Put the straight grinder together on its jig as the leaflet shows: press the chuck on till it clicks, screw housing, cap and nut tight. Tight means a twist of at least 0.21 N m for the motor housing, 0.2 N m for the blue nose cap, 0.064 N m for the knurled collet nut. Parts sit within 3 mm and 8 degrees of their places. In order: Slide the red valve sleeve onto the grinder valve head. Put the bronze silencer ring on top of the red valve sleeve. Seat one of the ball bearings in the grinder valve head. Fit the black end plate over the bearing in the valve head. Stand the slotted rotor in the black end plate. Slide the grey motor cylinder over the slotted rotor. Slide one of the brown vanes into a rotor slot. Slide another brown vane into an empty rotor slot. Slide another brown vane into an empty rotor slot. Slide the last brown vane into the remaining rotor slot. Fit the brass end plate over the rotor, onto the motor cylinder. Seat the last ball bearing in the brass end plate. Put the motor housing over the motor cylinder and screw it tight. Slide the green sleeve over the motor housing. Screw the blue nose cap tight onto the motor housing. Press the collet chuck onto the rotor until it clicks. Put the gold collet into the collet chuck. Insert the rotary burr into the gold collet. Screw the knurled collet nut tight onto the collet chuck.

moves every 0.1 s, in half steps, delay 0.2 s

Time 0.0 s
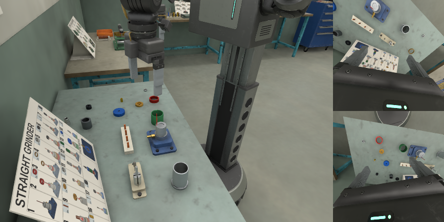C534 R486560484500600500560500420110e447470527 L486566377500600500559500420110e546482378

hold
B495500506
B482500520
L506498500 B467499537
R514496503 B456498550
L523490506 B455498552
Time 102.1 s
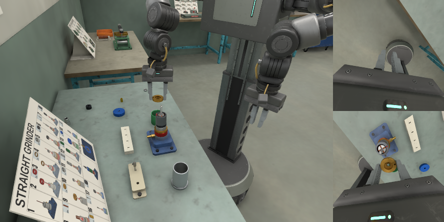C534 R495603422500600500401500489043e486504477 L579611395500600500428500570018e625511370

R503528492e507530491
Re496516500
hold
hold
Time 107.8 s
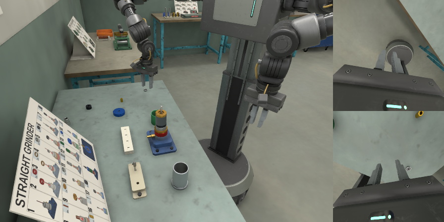C534 R474636512500600500417500555038e445531553 L579611395500600500428500570018e626511370

R479540588500522500500
R485528561500516500500e516518573
R493514533e511514543
hold
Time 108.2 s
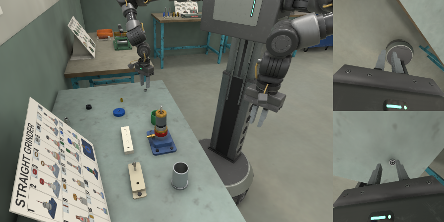C534 R470645531500600500426500568038e447535573 L579611395500600500428500570018e626511370

hold
hold
hold
R504514500
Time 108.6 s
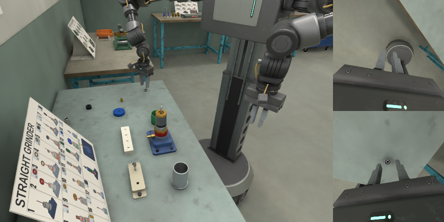C534 R469645533500600500427500568038e448536576 L579611395500600500428500570018e626511370

R506528500
R506534500
R504528500
R502518500
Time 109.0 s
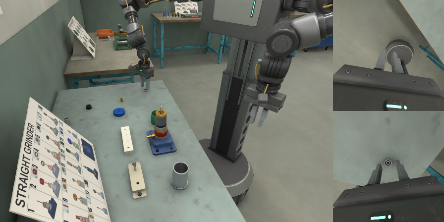C534 R470650533500600500427500568038e448538574 L579611395500600500428500570018e626511370

R500508500500500500479
hold
hold
hold
